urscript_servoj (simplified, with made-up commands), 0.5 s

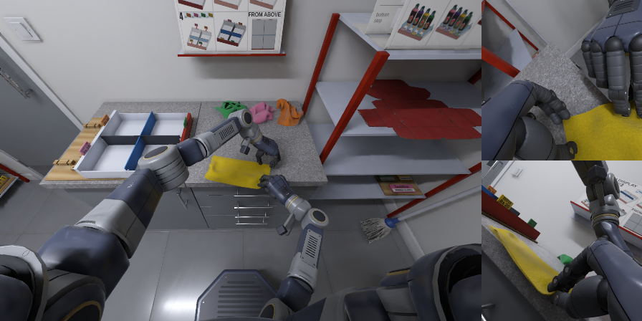R joints 82 -23 -50 88 74 -67 -105, 473 -85 10, 58 46 -67, 53 41 74, 0, tips 13 39 125, 24 47 125, 6 51 126, -10 43 56, -22 41 51. L joints -9 69 -70 26 99 -65 -74, 564 -109 32, 0 0 -100, 13 99 0, 30, tips 15 -25 125, 23 -69 126, 6 -70 126, -10 -40 66, -21 -39 60. Torso joints 652. Base. Head 0 52. Camera 109 -1 636, 61 0 -79, 0 -100 0
right: servoj([1.4352, -0.3946, -0.8650, 1.5419, 1.2834, -1.1734, -1.8366])
right: rq_move(255)
right: set_thumb([0.013, 0.039, 0.125])
right: set_index([0.024, 0.047, 0.125])
right: set_middle([0.006, 0.051, 0.126])
right: set_ring([-0.010, 0.043, 0.056])
right: set_little([-0.022, 0.041, 0.051])
left: servoj([-0.1627, 1.1983, -1.2182, 0.4619, 1.7200, -1.1411, -1.2932])
left: rq_move(176)
left: set_thumb([0.015, -0.025, 0.125])
left: set_index([0.023, -0.069, 0.126])
left: set_middle([0.006, -0.070, 0.126])
left: set_ring([-0.010, -0.040, 0.066])
left: set_little([-0.021, -0.039, 0.060])
set_torso([0.652])
set_base([0.000, 0.000, 0.0000])
set_head([-0.0004, 0.9076])

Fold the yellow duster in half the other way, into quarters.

right: servoj([1.4360, -0.3932, -0.8665, 1.5404, 1.2843, -1.1729, -1.8368])
right: set_thumb([0.021, 0.078, 0.104])
right: set_index([0.017, 0.030, 0.116])
right: set_middle([0.004, 0.032, 0.114])
right: set_ring([-0.011, 0.043, 0.056])
right: set_little([-0.021, 0.041, 0.052])
left: servoj([-0.1863, 1.1991, -1.2080, 0.4234, 1.7281, -1.1484, -1.3257])
left: set_thumb([0.015, -0.024, 0.125])
left: set_index([0.023, -0.068, 0.126])
left: set_ring([-0.010, -0.040, 0.067])
